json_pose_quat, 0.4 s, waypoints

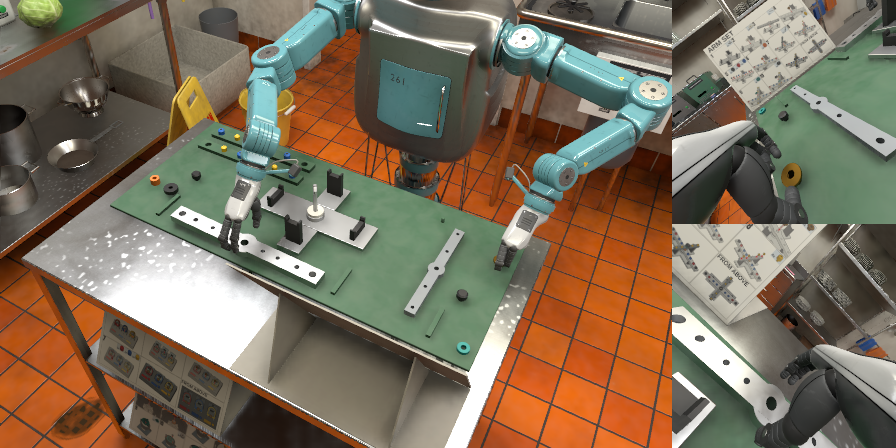R 712 -141 57, 0 -3 -100, 100 0 0, 72, tips 15 3 124, 21 90 126, 4 91 125. L 466 380 31, 0 -12 -99, -100 0 0, 29, tips 16 -16 107, 16 -77 108, 6 -44 74. Base. Camera 1410 473 978, -63 -34 -70, -49 87 1
{"right": {"position": [0.712, -0.141, 0.057], "rotation": [0.011, 0.707, 0.707, -0.008], "gripper": 0.072, "thumb": [0.015, 0.003, 0.124], "index": [0.021, 0.090, 0.126], "middle": [0.004, 0.091, 0.125]}, "left": {"position": [0.466, 0.380, 0.031], "rotation": [0.045, 0.705, -0.707, 0.043], "gripper": 0.029, "thumb": [0.016, -0.016, 0.107], "index": [0.016, -0.077, 0.108], "middle": [0.006, -0.044, 0.074]}, "base": [0.000, 0.000, 0.000]}

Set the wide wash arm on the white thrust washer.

{"right": {"position": [0.712, -0.142, 0.030], "rotation": [0.010, 0.707, 0.707, -0.009], "gripper": 0.057, "thumb": [0.015, 0.013, 0.124], "index": [0.021, 0.082, 0.125], "middle": [0.004, 0.083, 0.125]}, "left": {"thumb": [0.016, -0.017, 0.107]}}
